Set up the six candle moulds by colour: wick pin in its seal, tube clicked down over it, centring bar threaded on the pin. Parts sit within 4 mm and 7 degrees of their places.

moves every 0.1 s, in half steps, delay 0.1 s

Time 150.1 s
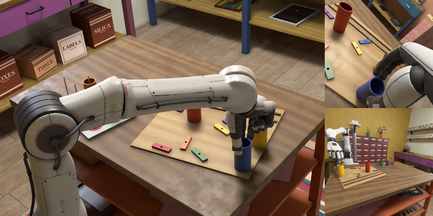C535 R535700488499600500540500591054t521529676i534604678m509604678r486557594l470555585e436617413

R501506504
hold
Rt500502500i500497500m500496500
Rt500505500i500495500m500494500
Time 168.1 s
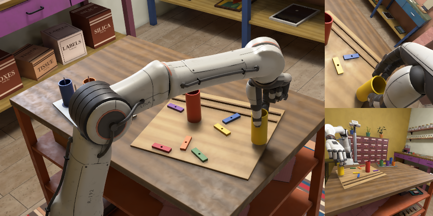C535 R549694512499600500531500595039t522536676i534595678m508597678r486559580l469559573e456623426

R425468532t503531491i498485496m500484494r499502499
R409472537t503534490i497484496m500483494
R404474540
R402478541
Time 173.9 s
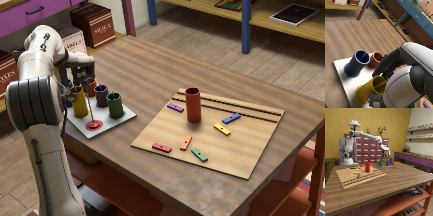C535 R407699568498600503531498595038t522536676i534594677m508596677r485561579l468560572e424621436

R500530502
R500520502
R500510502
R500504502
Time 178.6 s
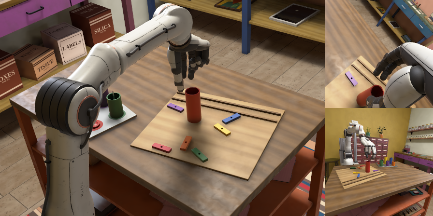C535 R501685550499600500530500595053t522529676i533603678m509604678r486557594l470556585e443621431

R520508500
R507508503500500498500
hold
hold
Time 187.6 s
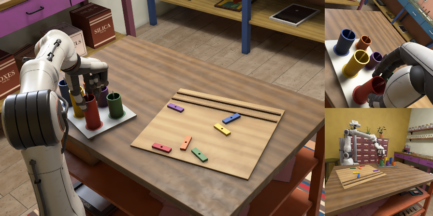C535 R420696550500600501531499595038t522535676i534594677m509595677r486561579l469560572e429618417

R500498502
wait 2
R500502502
R500504502t501527493i498488497m499487496
Rt500509498i499496499m500495499
Rt500499500i500501500m500501500
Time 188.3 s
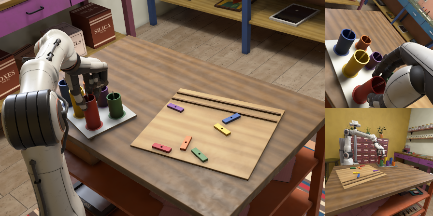C535 R420695549500600501531499595042t523534677i534597678m509597678r486561579l469560572e429618417

Rt500499500i500501500
Rt500498500i500501500m500502500
Rt500498500i500502500m500502500
R499506504t499495500i500505500m500506500r500499502l500499502
Ri499507500m500506500r500500505
Rt499497500i499505500r500498505l501497507
Rt499500500i500502500r500497509l501498504
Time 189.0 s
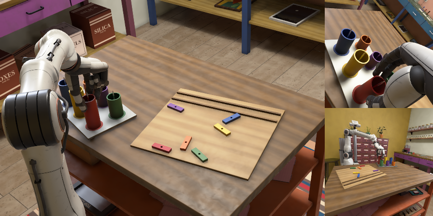C535 R421696550500600501531499595052t522529677i534602678m509602678r486560582l469559574e429618417

R498502502l501498507
R500492502r500501505l501499506
R500478502r500500503
R499458504r500500503
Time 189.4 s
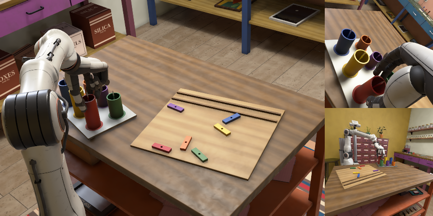C535 R421694549500600501531499595054t521529677i534604678m509604678r486559591l470556583e429618417

R499446504l500500501
R499454504r500499502
R501472504
R499490504
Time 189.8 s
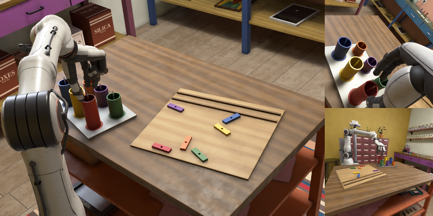C535 R420683549500600501531499595054t521529677i534604678m509604678r486557594l469556584e429617416

hold
hold
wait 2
Rt500495501i499506502m499494497
Rt500482502i496521503m498475481
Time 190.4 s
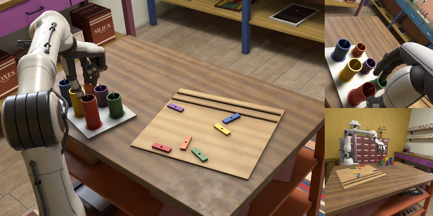C535 R420683549500600501531499595054t521529677i534604678m509604678r486557594l469556584e429617416

Rt500468501i492534501m498465459
Rt500465498i491530498m501467438
Rt500473497i491523495m501483454
Rt500485497i497511496m502495473
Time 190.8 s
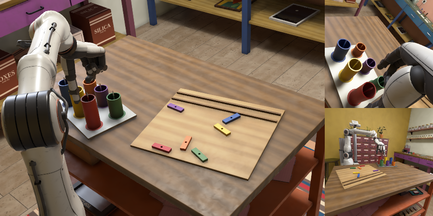C535 R420683549500600501531499595086t521494677i525640679m507563623r486557594l469556584e429617416

Ri497506498m501500490
hold
Ri499500500
hold
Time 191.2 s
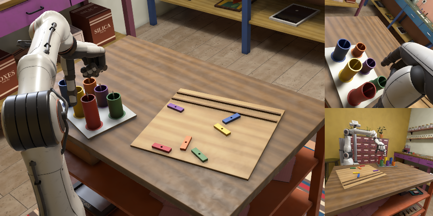C535 R420683549500600501531499595100t521484675i521648676m509562606r486557594l469556584e429617416

R503502504t500503501i500498501
R511500506500502500500t500508502i500493502
R522502508500504500500t500511502i500487502
R543512514500508500500t500511501i500489501
R565524518502510500500t500510500i500492499
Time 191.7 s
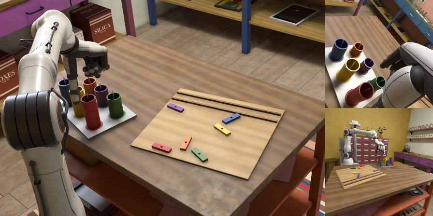C535 R424682550500600501533499594084t521494677i522636679m509562606r486557594l470556584e429618417

R581536521502514500500t500509499i500492499
R590542522502516498500t500509499i500490499
R590546524502514498500t500510500i500489500
R590546524504514497500t500512500i500488500
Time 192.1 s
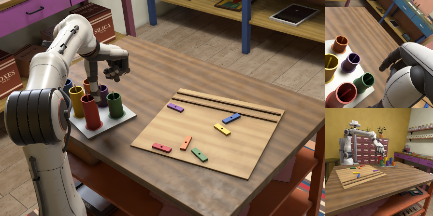C535 R442690554500600501543498590066t522506676i522625678m509562606r486557594l470556584e430618421

R588546524504516497500t500512500i500487495
R588546522504516497500t500509499i500488490
R590550524503514495500t500508494i501488481
R588550522503514495500t500509487i502489484
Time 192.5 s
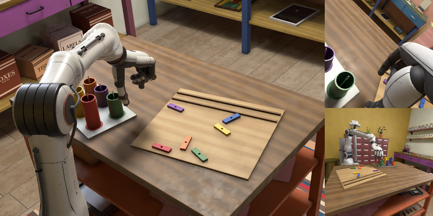C535 R462699559501600503552497585044t522519676i522607670m509562606r486557594l470556584e433619429

R588550524504516497500t501508485i502490490
R586548523504516497500t500503491i502490497
R577546522503514495500t501506490i501494499
R565540518501510496500t502511493i501495500
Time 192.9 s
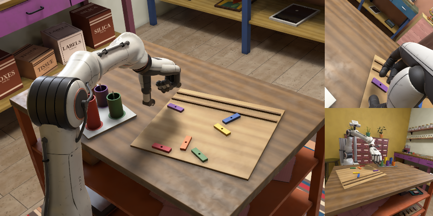C535 R481710563502600504561495579028t522528661i524594657m509562606r486557594l470556584e438622438

R543530514501506496500t502511495i500497500
R524522508502504498500t501508498
R509512504502502498500t501505500
Rt500502500
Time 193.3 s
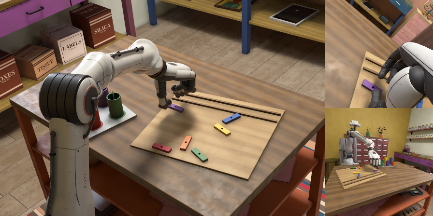C535 R490715565503600505565494576015t524540655i525591657m509562606r486557594l470556584e440624441

Rt500502500
Rt500499499i500498499r500500499
R499504504t500501500i500499500
R501512504t500501500
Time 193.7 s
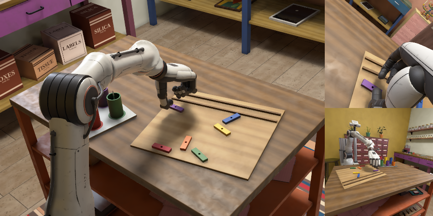C535 R490715565504600505565493576012t524542655i525590657m509562606r486557594l470556584e440624441

R503520504
R503528504
R501532504
R501530504
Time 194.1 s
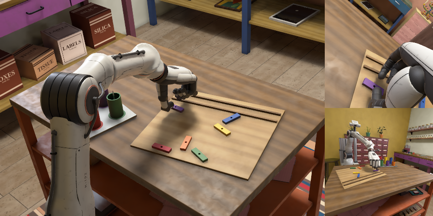C535 R491719565504600505565493576012t524543655i525590657m509562606r486557593l470556584e440624443

R501522504
hold
R498506502
hold
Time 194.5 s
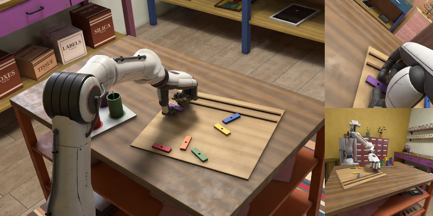C535 R491723565504600505565493576012t524543655i525590657m509562606r486557593l470556584e441625444

Rt500502500i500497500
Rt500505500i501495500
Ri501494500
Ri501494500
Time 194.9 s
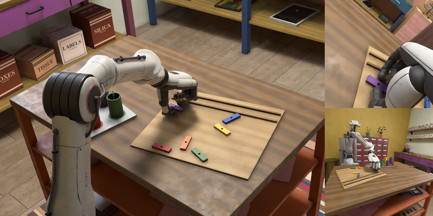C535 R491723565504600505565493576007t525546655i525587657m509562606r486557593l470556584e441625444

Rt500503500i500494500
Rt500498500i500499500
Rt500501498i500497497m500500499l501500499
Rt500505497i501494496m500499495r500500496l501501496
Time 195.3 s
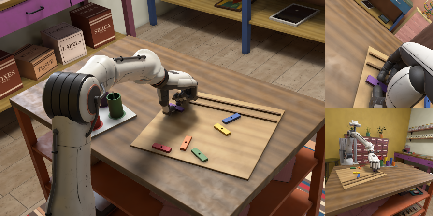C535 R491723565504600505565493576004t524547655i526583658m509562606r486557593l470556584e441625444

Rt501509496i501492496
Rt501508497m500500495r500500496l501501496
Rt501509497i501492497m500500495r500500496l501501497
Rr500500496l501501497
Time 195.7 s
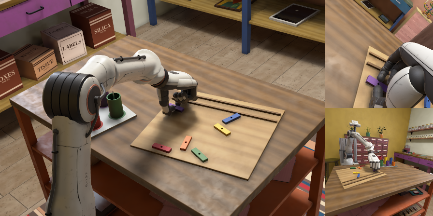C535 R491723565504600505565493576003t524548654i526581656m509561600r486557589l470557580e441625444

Rm500500496r500501496l500501497
R500502502t501509496m500500496r499501496l500500497
R498492502m500500496r499501496l500501497
R495478505500498500500m500500496r499501496l500501497
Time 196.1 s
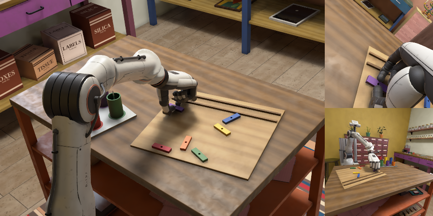C535 R491723565504600505565493576002t524548654i526581657m509561595r486558585l470558576e441625444

R483456507500490500500
R469442510500482500500m500501497r500502498l500501498
R456440514500474500500
R446452518498468500500m500502498r500502499
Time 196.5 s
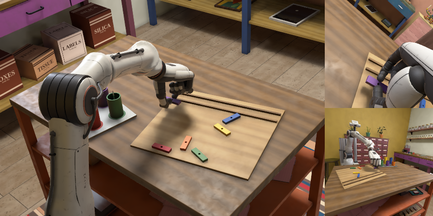C535 R486711567504600506557493582003t524548654i526581657m509562590r486559580l469559573e439623439

R443464519498466500500
R441470519500464502500
R440478517500464502500
R440480517500464502500
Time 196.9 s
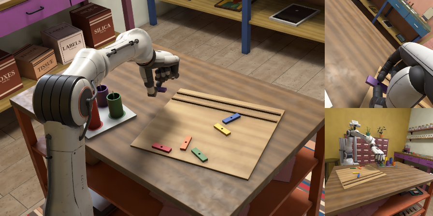C535 R473703570503600506534493594003t524548654i526581657m509564589r486560580l469560572e437622437

R441484519500466502500
R443486519501466504500
R443490519499464504500
R441490519498464502500
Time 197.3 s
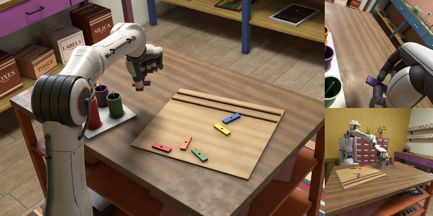C535 R462699573502600507512493599003t524548654i526581657m509564589r486560580l469560572e437622438

R441492519500466502500
R441494519501466504500
R441492519501464504500
R441494519498464502500
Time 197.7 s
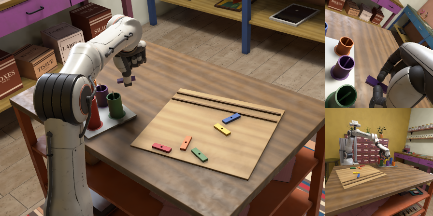C535 R447696577499600507481493598003t524548654i526581657m509564589r486560580l469560572e437624443

R442494517498466502500
R441494519498466502500
R443494519500466502500
R444498519500466502500
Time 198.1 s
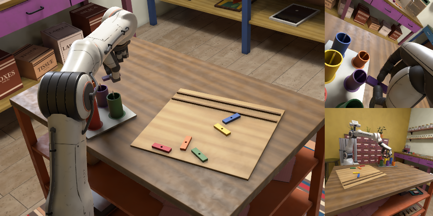C535 R434693580498600506456494590003t524548654i526581657m509564589r486560580l469560572e437627450

R458504514498474502500
R474508511498484502500
R487506507
hold
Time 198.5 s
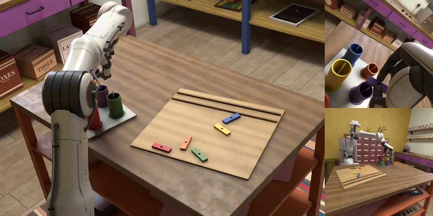C535 R426693582497600506441494581003t524548654i526581657m509564589r486560580l469560572e437630455

R501504504500500502500
hold
hold
hold
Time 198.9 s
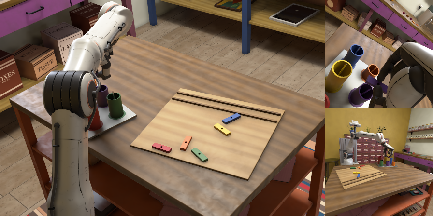C535 R426693582496600506441493581003t524548654i526581657m509564589r486560580l469560572e437630455

hold
R498516502500504500500
R498528500500508500500
R498532498498506500500
R498528500500504500500
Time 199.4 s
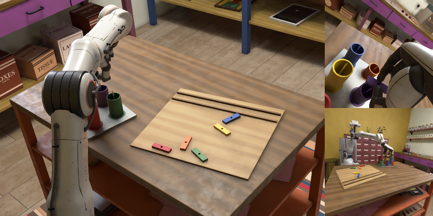C535 R426696582496600506444493582003t524548654i526581657m509564589r486560580l469560572e436629454

R499524504
R498524502
R500526502
R500528502
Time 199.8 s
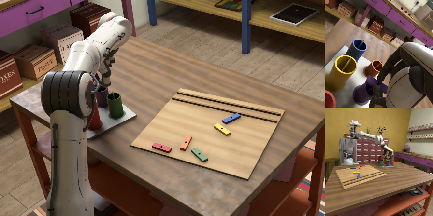C535 R426701581496600506445493583003t524548654i526581657m509564589r486560580l469560572e436629453

R501524504
R499518504
R498510502
hold
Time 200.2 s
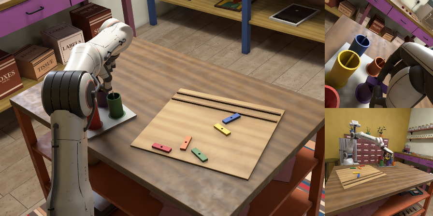C535 R426705581496600506445493583003t524548654i526581657m509564589r486560580l469560572e436629454

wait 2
Rt501505498i501496498
Rt500500501i500499500
Rt500499500i500501500
Rt500498500i500502500
Rt500497500i500503500
Rt500497500i499503500
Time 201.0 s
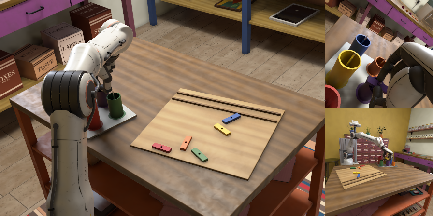C535 R426706581496600506445493583007t524546655i526584657m509564589r486560580l469560572e436629454

Rt500495500i499507500m500499506r500499502l501498504
Rt500498500m500499508r500497509l500498504
Rm500499508l501497508
Ri500501500m499500509r500499504l500499505
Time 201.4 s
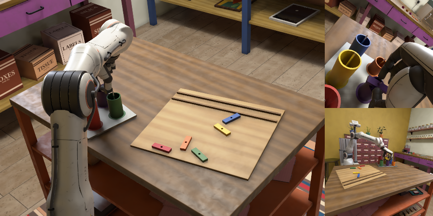C535 R426706581496600506445493583013t524542655i525590657m509562596r486557587l469557577e436629454

Rm499500508r500500503l500500504
Rm500500506r500500503l500500502
Rm500500503l501500502
Rm500500502r500500503l501500502
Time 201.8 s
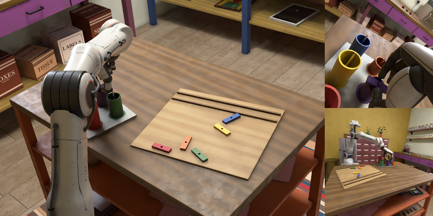C535 R426706581496600506445493583012t524543655i525591657m509562605r486557591l470556582e436629454

Rr500500503l501500502
R501498504
R501486504l500499501
R501470504l500499501
R502456502498502500500
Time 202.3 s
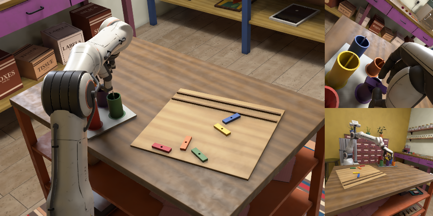C535 R426703581496600506445493583012t524543655i525591657m509562605r486557594l470556584e436629454

R513454492500508500500
R526462477500516500500
R542474462500524500500
R554488449498530500500
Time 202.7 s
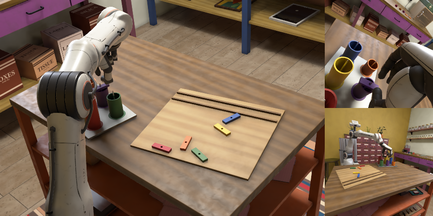C535 R431693576496600507455492589012t524543655i525591657m509562605r486557594l470555584e436625445

R558500442498534498500
R560510442498536498500
R560516442498536498500
R561520444498534498500
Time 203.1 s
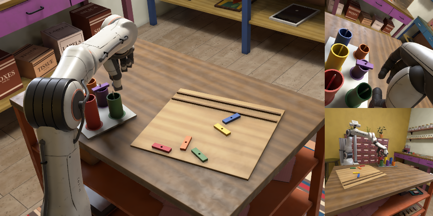C535 R443693564497600507478492597012t524543655i525591657m509562605r486557594l470555584e435620433

R559520444498534498500
R560522442497534496500
R562524441497536496500
R560524442497536496500
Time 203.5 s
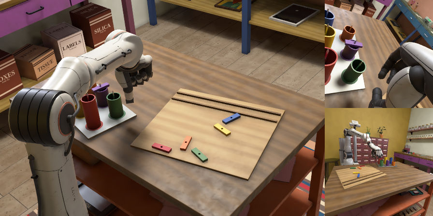C535 R457697551499600508504492600012t524543655i525591657m509562605r486557594l470555584e433618419

R560524442497534496500
R561524444498534498500
R561526444498536498500
R560526442497536496500
